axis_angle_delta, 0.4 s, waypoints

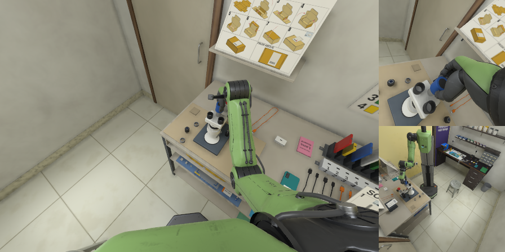R 592 -205 293, 3 0 -100, 99 -17 3, 32, tips 15 23 124, 23 70 125, 6 70 125, -10 42 56. Base. Camera 121 -8 822, 57 -6 -82, -11 -99 0

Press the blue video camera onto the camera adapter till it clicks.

position: 0.1 0.0 0.0; rotation: -0.07 -0.99 0.10 0.2; gripper: 3.6; thumb: 0.0 -0.3 0.0; index: 0.0 0.3 0.0; middle: 0.0 0.3 0.0; ring: 0.0 -0.1 0.0
base: 0.0 0.0 0.0
